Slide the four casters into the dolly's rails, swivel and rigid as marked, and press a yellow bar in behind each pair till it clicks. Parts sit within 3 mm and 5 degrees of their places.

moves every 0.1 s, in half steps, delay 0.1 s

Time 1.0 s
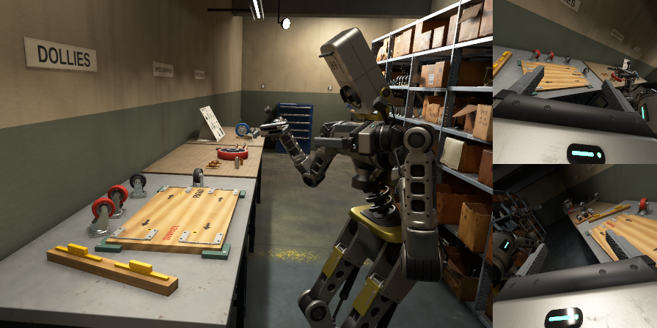C512 R522547598473507404406519528110e580601645 L549529473422507563561481577110e601597436

hold
R500494500 L500494500
R500482500e500482500 L500482500e500482500
R500466500e500464500 L500464500e500466502
R500454500e498454502 L500452500e500452498
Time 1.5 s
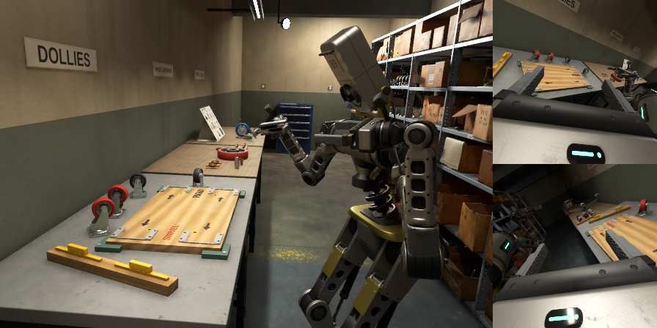C512 R522544598473507404406519528110e580599645 L549526473422507563561481577110e601595435

R500450500e496454504 L500450500e498450492
R500452500e496456504 L500454500e498454494
R500460500e500460500 L500460500e500460500
R500464500e504462496 L500464500e502464504
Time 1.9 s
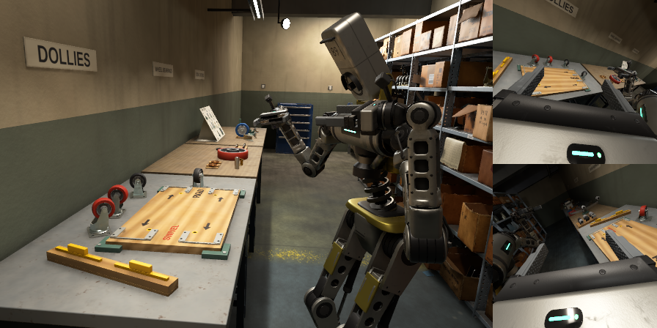C512 R522534598473507404406519528110e579590646 L549516473422507563561481577110e600584434

R500474500e508468492 L500474500e503476514
hold
hold
hold
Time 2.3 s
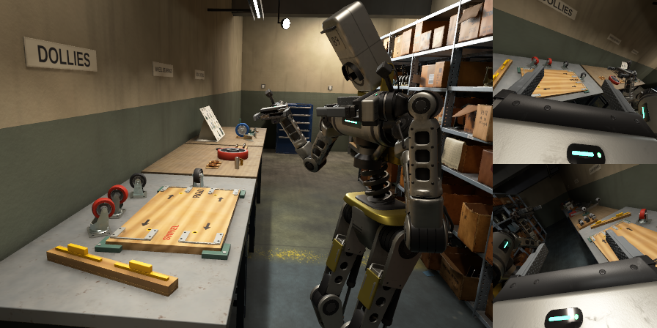C512 R522530598473507404406519528110e580583644 L549511473422507563561481577110e601579436

hold
hold
B501500498
R500500500 B506500490
B513500476
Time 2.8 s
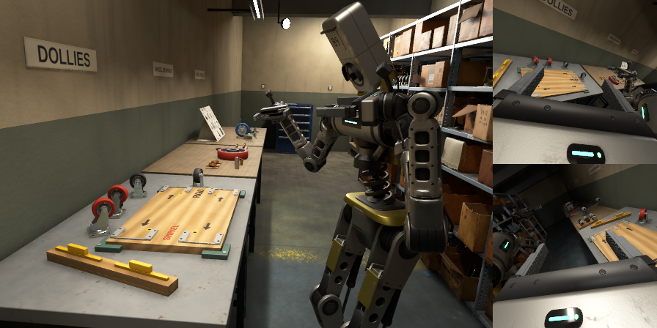C512 R522529598473507404406519528110e580583645 L548511473423507563561481577110e600579436

B522499462
R498502502 B530499449
L496500502 B535498439
B538498432
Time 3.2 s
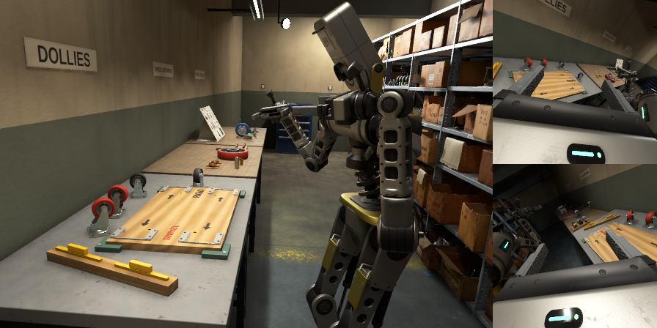C512 R519530608460507408410519540110e584583646 L529511480431507572570481569110e571579437

L500500502 B540497428
L500500502 B541497428
B539497432
B535498439
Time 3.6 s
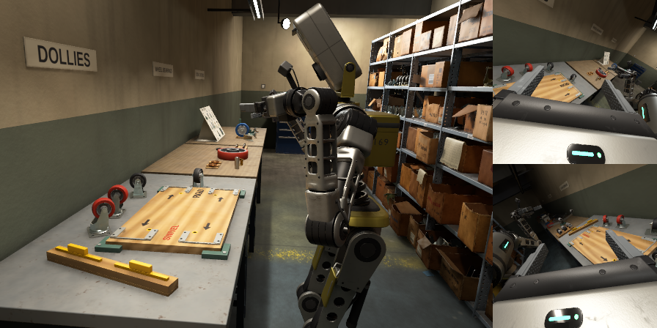C512 R518530622444507418420519556110e587583647 L503511495446507584582481554110e541579443

B529499448
B522499460
B514499474
B507500489
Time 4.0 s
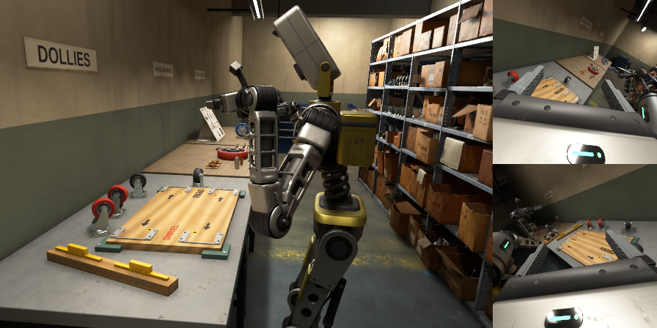C512 R518530634431507428430519569110e591583648 L483511511461507592590481540110e512579454

R500498498 L504500496 B509500506
L502500494 B522501523
B538501537
B549502546
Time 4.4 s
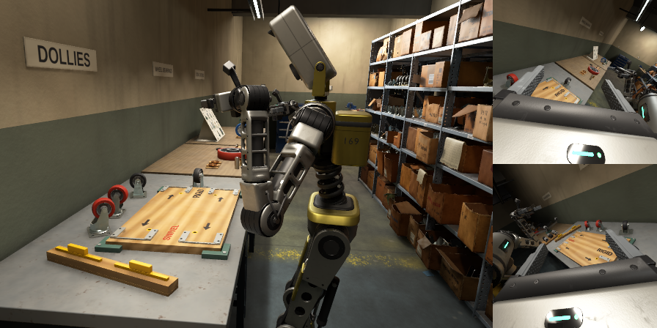C512 R513529635432507427429519568110e585583650 L479511511459507591589481541110e508579455

B551502547
R500500498 B544502541
B531501529
B514500514
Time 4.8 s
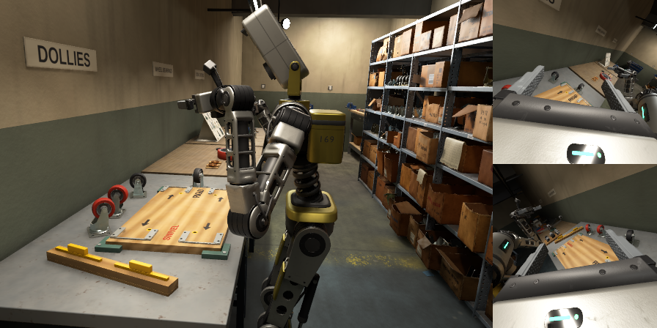C512 R477530630443507418420520557110e545583655 L462512502447507584582481554110e499579451

R508498500
hold
hold
hold
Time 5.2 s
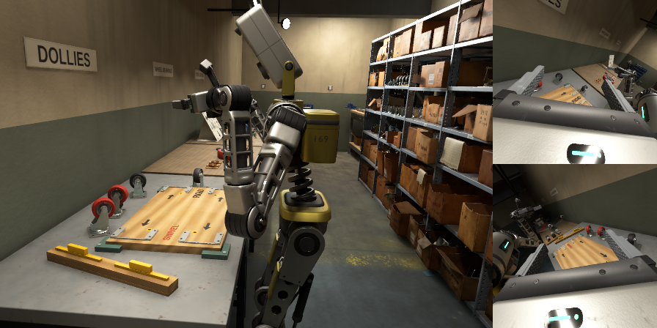C512 R475529629444507417419519556110e544583655 L462511502446507584582481555110e499579450

hold
hold
hold
hold
R492506498502502498470 L492508494496496498468
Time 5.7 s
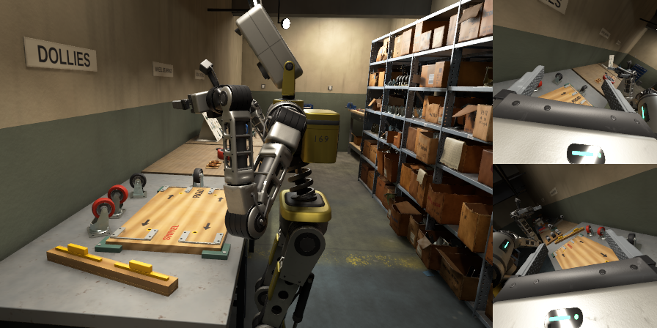C512 R475530629444507417419519556110e544583655 L461511502446507584582481555110e499579450

R484512495506504498500 L481516485494490496500
R472518493510506496500 L465530477488484494500
R462526490512508492500 L453542470484478491500
R450536488514510491500 L443550466482474489500
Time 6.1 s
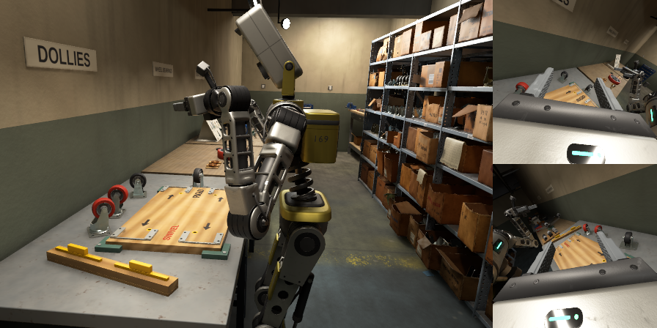C512 R471532628442511419421518559080e544583656 L457515499440513579577482561078e501579449

R443542486518512489500 L437554463481472487500
R435546483521514487500 L435558467481470485500
R433548483521514485500 L437560471481470485500
R433548485521514485500 L437560477483470483500
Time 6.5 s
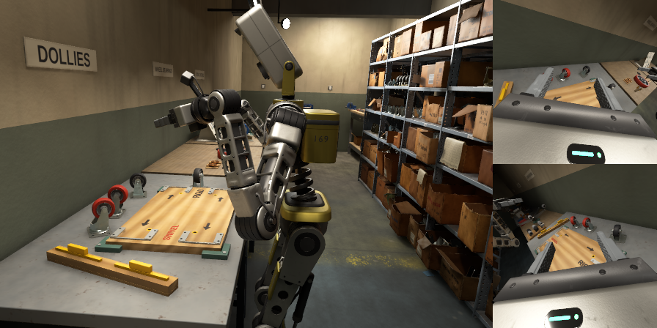C512 R459541624437526427428516567080e543579660 L444527491428529563561484578078e506578447

R431548485521516485500 L437560483485470481500
R431548485521516485500 L436560489485470481500
R433548485519516483500 L438560495487470481500e478478489
R433550485519516481500e443452528 L440560504489468480500e464480497
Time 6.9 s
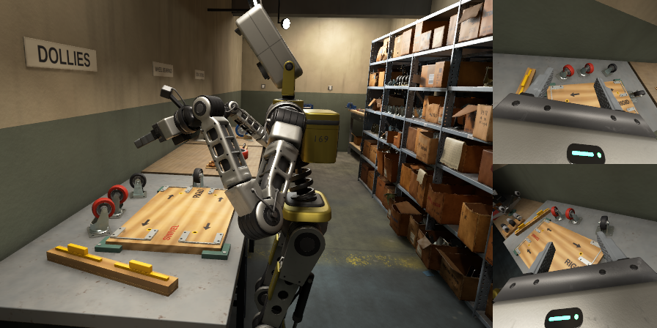C512 R444551621434544439437513577080e537569669 L430540487421546541541488591078e507575443

R433548485519516481500e429468513 L440560510489468478500e450480504
R432548487517516483500e418488495 L441560514491470478500
R432548487517514481500 L445558520493470478500
R435548485517514479500 L449558528495470478500
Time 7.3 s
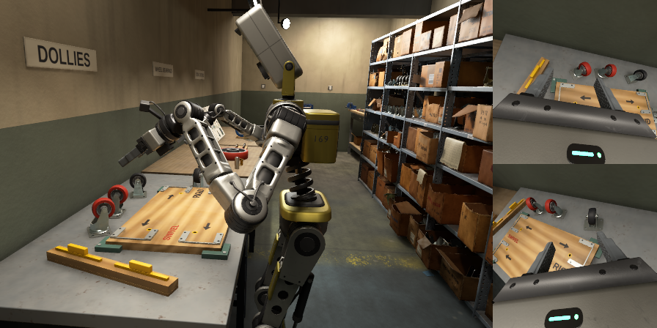C512 R428564617436563455449509586080e517563670 L416555489424563516514491599078e493570446

R435546485515516481500 L451556534495472478500e434492549
R435546483515516481500 L452554538495472476500e434480545
R435546483515514479500 L456552542497470476500e434470543
R437546483513514479500 L458552546499470476500e436470547
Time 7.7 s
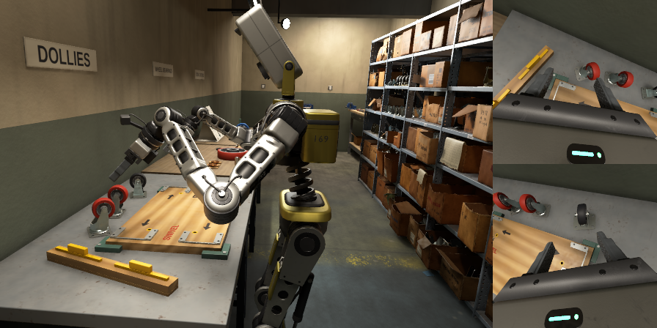C512 R416572614442575469459506591080e503564663 L406566495433575500493494600078e482568453

R439546483513514479500 L462550548501472476500e440470554
R443544484513514479500 L464548553503472476500e444466558
R447538484511514480500 L466546555503472478500e447464562
R454532488509512484500 L470540551503474480500e455464560
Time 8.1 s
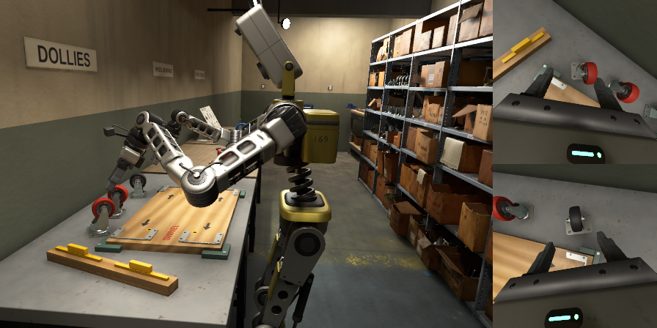C512 R402583610453586482469502595080e487563650 L397577505450585487470497595078e469561465

R464526491507508486500 L476534547505478482500e464466555
R474518493504506490500 L483524535505484486500e474472541
R484512495502504494500 L489516524504490492500e485484527
R492506498 L496508512502494496500e493492514
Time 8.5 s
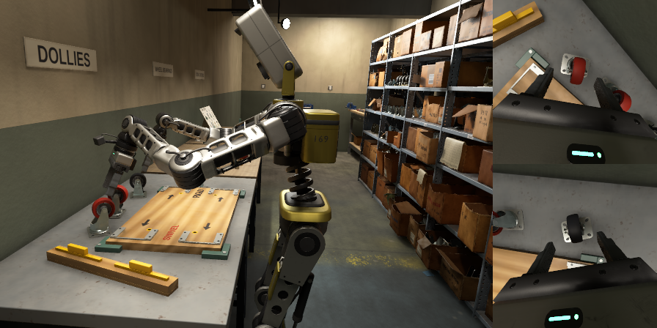C512 R394589607462592490476500597080e478560641 L391584515464592481454500589078e460554476

hold
L500498500
hold
hold
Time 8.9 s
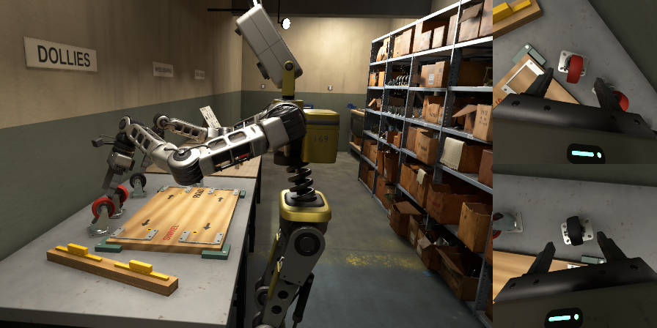C512 R393589607462592491476500597080e477560639 L391585516467592481452500588078e459553478

hold
R496510500 L496512498e500496494
R490524500 L490528494500502500500e500494490
R482544497 L482546491
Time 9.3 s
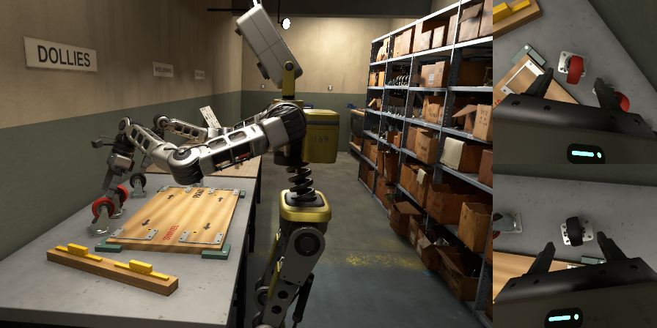C512 R392592607462592491476500597080e477560639 L390588516466592481452500588078e459552477

R478558495 L478560489
R476562495 L478564489
R478556495 L480558489
R484540495 L484544491
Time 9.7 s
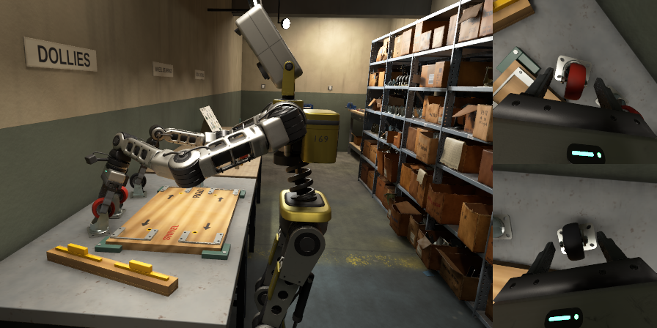C512 R388603606463592491476500597080e476562635 L386599514467592482453500588078e460555478

R490526498 L490530494
R494512500 L496514496
hold
R500500500
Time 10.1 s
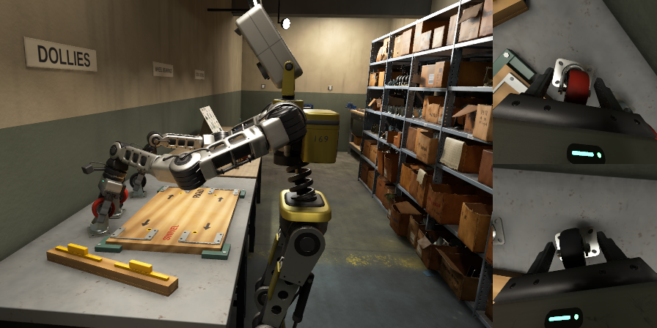C512 R386608606462592491476500597080e475563632 L384605512466592482453500588078e460557480

hold
hold
R500500500500500500460 L500500500500500500460
R500500500500500500460 L500500500500500500460
R500500500500500500460 L500500500500500500460
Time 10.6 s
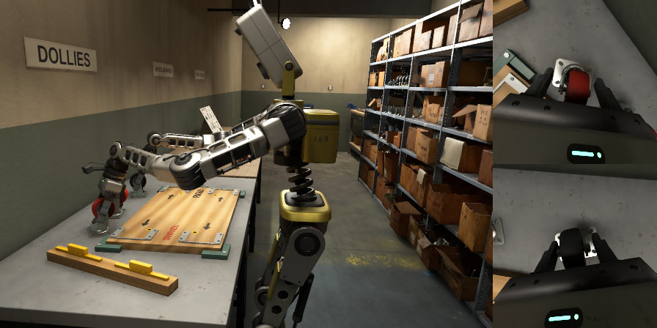C512 R386608606462592491476500597051e475563632 L384605512466592482453500588063e460557480

R500500500500500500490 L500500500500500500460
R500500500500500500490 L500500500500500500490
R500500500500500500490 L500500500500500500490
R500490500 L500494500500500500490
R502474500 L500484500
R516456495500496500500 L502470500500496500500
R541448488500486500500 L506458500500488502500
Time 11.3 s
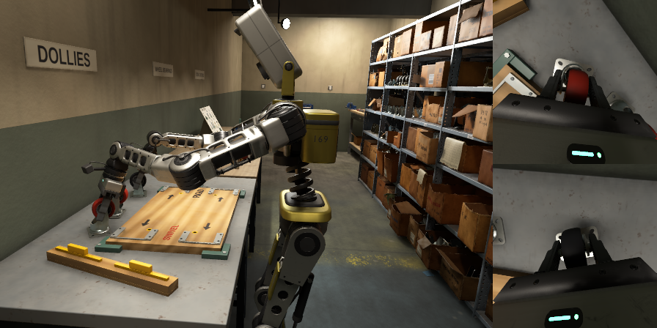C512 R386606606463592491476500597052e475562632 L384604512467593482453500588049e460556479

R563452483500476500500 L512456500500480502500
R577464479500468500500 L518462499500476500500
R583476475500464500500e542522542 L526470499500472500500
R587486476500462500500 L530476499500470500500e496486496
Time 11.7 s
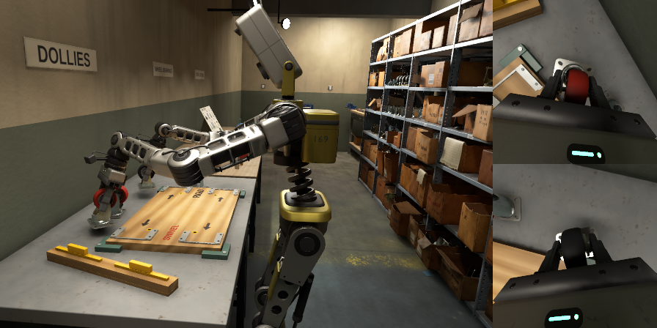C512 R398597602464592485461500592052e480563641 L386596512469592477442500581049e459554480

R587490474498462500500 L534480499500472500500e496482490
R587492476498462500500 L536484497500472500500e496484488
R589494476500462500500 L538490500500472500500e498486488
R589496476500462500500 L538492500500470500500e498486490
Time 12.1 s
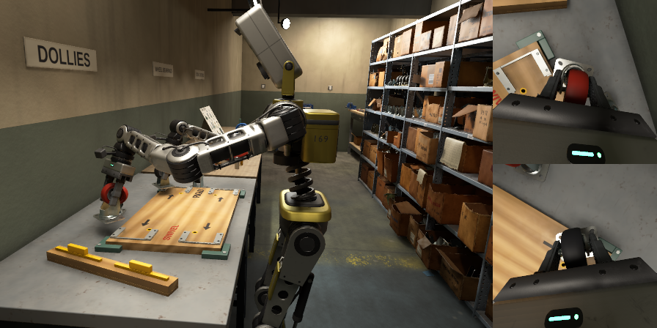C512 R416595597470592475437500578052e490567649 L393592512475592471425500566049e459551478

R589496474500462498500 L540494500500470500500e498486490
R589498474500462498500 L540496500500472500500e498488490
R589500476500462500500 L538496500500472500500e498488492
R589500478498462500500 L538498500500470500500e498488494
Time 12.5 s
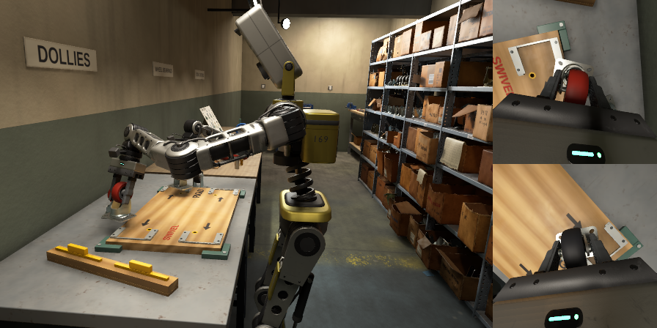C512 R438594592479592468416500554052e499569657 L403592512482592466411500546049e458548475

R589498476498462498500 L540500500500472500500e498488494
R589500476500462500500 L540500500500472500500e498486492
R589502478500462500500 L538502500500472500500e498488494
R587504478500464498500 L538502500500472498500e498490496
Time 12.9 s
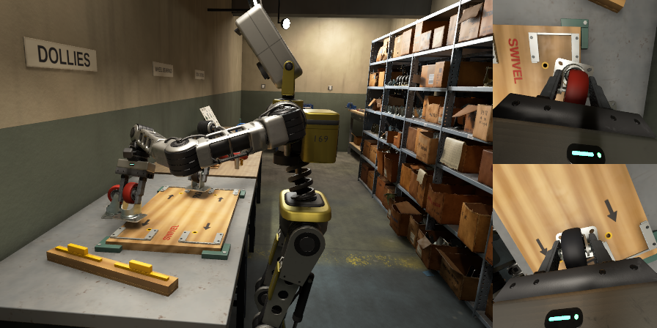C512 R455595587487592463405500532052e504568660 L410592512489592463404500529049e458546474

R581506479500470498500 L536506499500476498500e498488494
R573510481500480500500 L532512501500482500500e500488490
R553514488500490500500 L524516501500490500500e500492494
R528518493 L512516502500496500500e500496498
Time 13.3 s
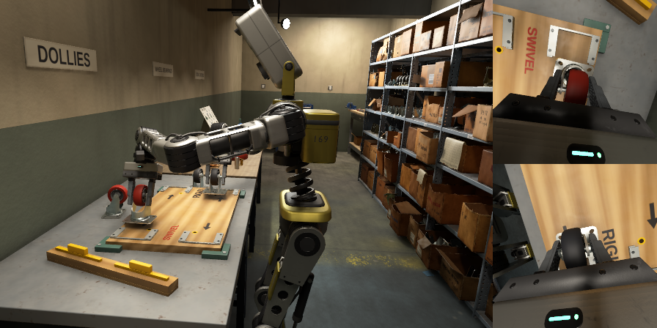C512 R472597583496592462401500511052e510569663 L418594512496592462401501511049e458544472

R510516496 L502512500e498496502
R502508500 L500504500e498494500
L500498500
hold
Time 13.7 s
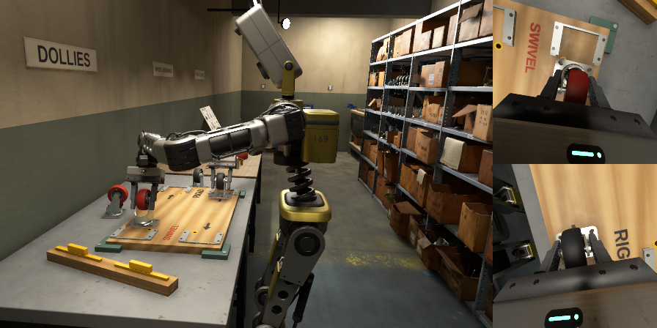C512 R476600582497592462400501509052e512570663 L419597512497592462400501509049e458543471

hold
hold
R504502506500498500500 L502502496500498500500
R508506512 L502504492
R506508510 L502504492
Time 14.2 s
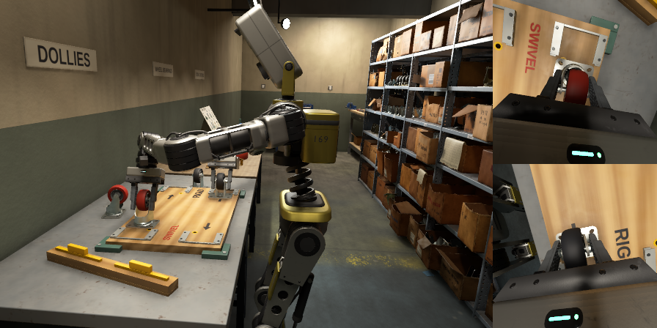C512 R476601583497592462400501509052e513570664 L419598511497592462400501508049e458543471

R502506504 L502502494
R502504510 L500500490
R503500518 L499498486
R503500514 L498496488
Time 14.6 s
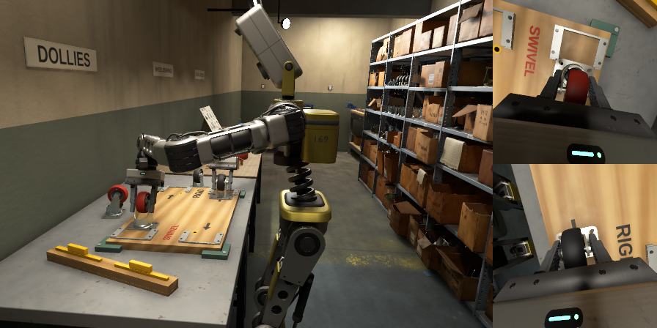C512 R477602586497592462400500509052e516568667 L420599509498593462400501509049e459543469

L498498494498498502500
hold
hold
hold
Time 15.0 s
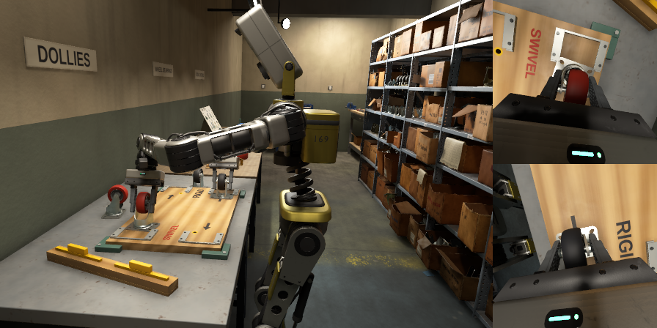C512 R477602587497592461400500509052e517567667 L420599509498592462400501508049e459543469

R502498512 L498498502
R503498524500500500500 L500498504
R503498536 L500498510
R504498542 L501498516
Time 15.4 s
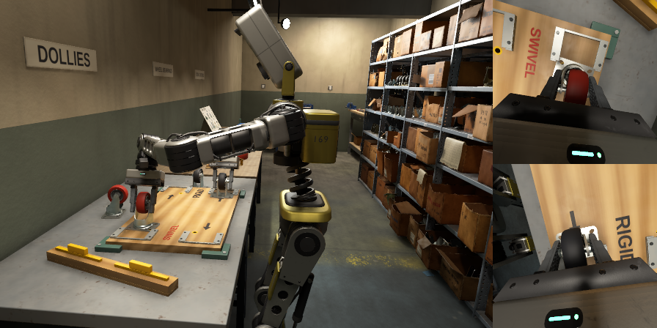C512 R477602591497592462400500509052e520563670 L420599509497592461400500508049e459543470

R506498546 L501496520
R506498542 L501496520
R503498530 L500492512
R501498518 L500488502e498486498
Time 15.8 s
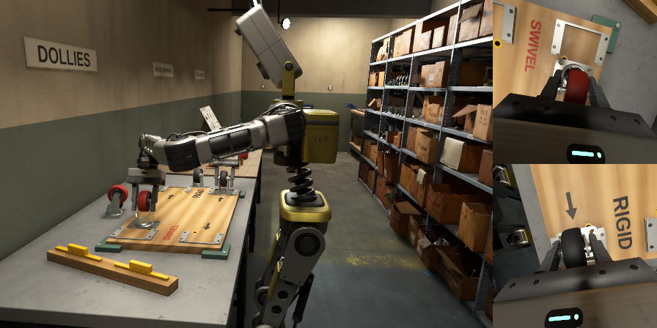C512 R478602600497592461400500509052e527555676 L420598513497592461400500508049e458544472

L500490498e498484496
hold
hold
hold
hold
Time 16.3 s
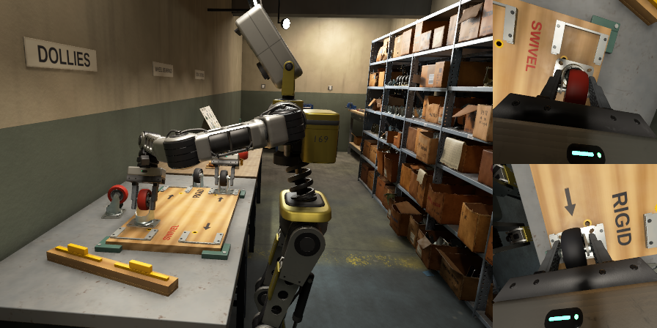C512 R478602600497592461400500509052e527554676 L420597513497592461400500508049e458542472

L500500496
L500504492500498500500
L500504492
L500500494
L500498496
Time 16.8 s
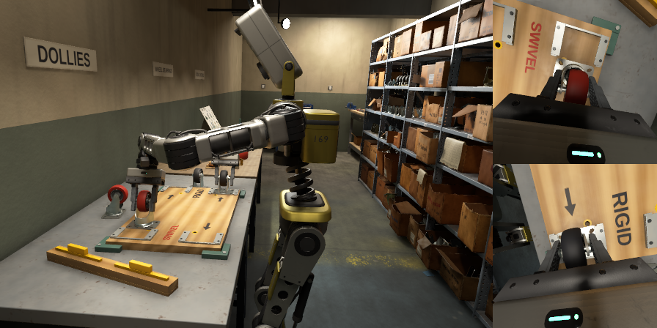C512 R478602600497592461400500509052e527554676 L420599511498592461400500507049e458542471

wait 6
L502496502
hold
hold
hold
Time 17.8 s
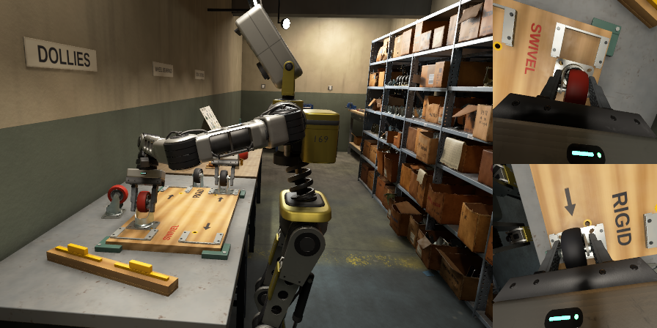C512 R478602600497592461400500509052e527554676 L420599511498592461400500507049e458542471

L500496500
L500496496
L498496490
L499498486
L500498490
hold
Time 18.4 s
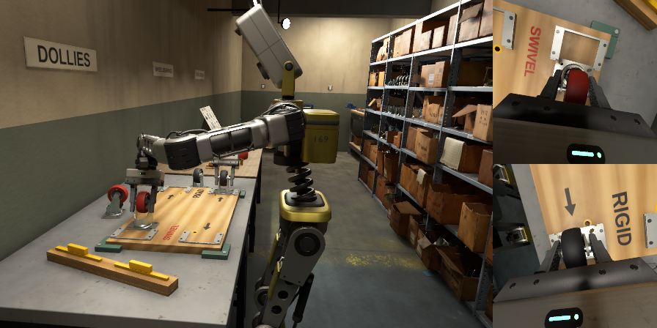C512 R478602600497592461400500509052e527554676 L419599509498592461400500507049e459542469

hold
hold
hold
L498496490
L497496478
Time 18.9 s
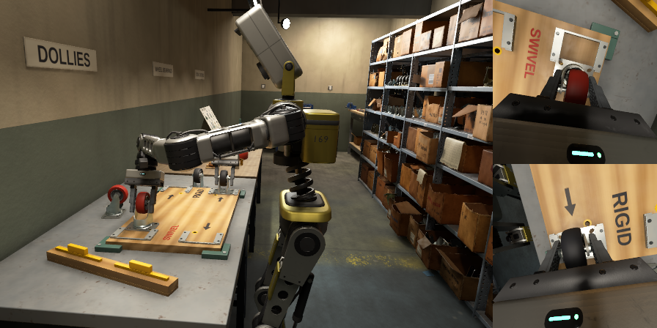C512 R478602600497592461400500509052e527554676 L420599508498592461400500507049e459542469

L495496466
L496496458
L496496456
L496498458
